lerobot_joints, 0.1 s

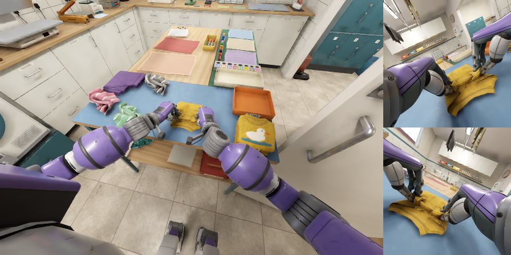R joints 44 18 -61 101 -23 -51 71, 514 67 39, 48 28 -83, 84 14 53, 0, tips 16 35 126, 25 48 125, 3 51 127, -13 47 121. L joints 25 48 -33 111 1 -26 56, 512 173 40, 48 -27 -83, -84 14 -53, 2, tips 15 -37 125, 21 -53 126, 4 -54 126, -13 -47 121. Torso joints 497. Base. Camera 120 16 502, 58 13 -80, 21 -98 0
{"right_j1.pos": 44.0, "right_j2.pos": 18.0, "right_j3.pos": -61.0, "right_j4.pos": 101.5, "right_j5.pos": -22.8, "right_j6.pos": -51.4, "right_j7.pos": 70.6, "right_grip.pos": 0, "right_thumb_x.pos": 16.3, "right_thumb_y.pos": 35.0, "right_thumb_z.pos": 125.5, "right_index_x.pos": 25.4, "right_index_y.pos": 48.5, "right_index_z.pos": 125.2, "right_middle_x.pos": 2.8, "right_middle_y.pos": 51.5, "right_middle_z.pos": 126.5, "right_ring_x.pos": -12.8, "right_ring_y.pos": 47.4, "right_ring_z.pos": 121.2, "left_j1.pos": 25.0, "left_j2.pos": 47.6, "left_j3.pos": -32.9, "left_j4.pos": 110.7, "left_j5.pos": 1.5, "left_j6.pos": -26.3, "left_j7.pos": 55.9, "left_grip.pos": 2, "left_thumb_x.pos": 14.8, "left_thumb_y.pos": -36.8, "left_thumb_z.pos": 125.4, "left_index_x.pos": 21.1, "left_index_y.pos": -53.5, "left_index_z.pos": 126.4, "left_middle_x.pos": 4.2, "left_middle_y.pos": -54.3, "left_middle_z.pos": 126.1, "left_ring_x.pos": -12.8, "left_ring_y.pos": -46.9, "left_ring_z.pos": 121.3, "t1.pos": 497.0, "forward.pos": 0.0, "left.pos": 0.0, "turn_left.pos": 0.0}

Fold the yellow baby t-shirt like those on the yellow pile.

{"right_j1.pos": 45.5, "right_j2.pos": 18.2, "right_j3.pos": -61.2, "right_j4.pos": 102.4, "right_j5.pos": -17.7, "right_j6.pos": -54.1, "right_j7.pos": 68.2, "right_grip.pos": 0, "right_thumb_x.pos": 17.3, "right_thumb_y.pos": 58.5, "right_thumb_z.pos": 116.6, "right_index_x.pos": 20.1, "right_index_y.pos": 38.8, "right_index_z.pos": 121.0, "right_middle_x.pos": 4.1, "right_middle_y.pos": 44.3, "right_middle_z.pos": 122.5, "right_ring_x.pos": -12.7, "right_ring_y.pos": 49.3, "right_ring_z.pos": 121.7, "left_j1.pos": 27.9, "left_j2.pos": 49.6, "left_j3.pos": -35.5, "left_j4.pos": 111.3, "left_j5.pos": 5.6, "left_j6.pos": -28.9, "left_j7.pos": 55.3, "left_grip.pos": 0, "left_thumb_x.pos": 17.3, "left_thumb_y.pos": -59.3, "left_thumb_z.pos": 116.9, "left_index_x.pos": 19.9, "left_index_y.pos": -40.4, "left_index_z.pos": 120.9, "left_middle_x.pos": 4.4, "left_middle_y.pos": -47.4, "left_middle_z.pos": 122.4, "left_ring_x.pos": -12.7, "left_ring_y.pos": -48.8, "left_ring_z.pos": 121.7, "t1.pos": 497.0, "forward.pos": 0.1, "left.pos": -0.1, "turn_left.pos": 0.0}
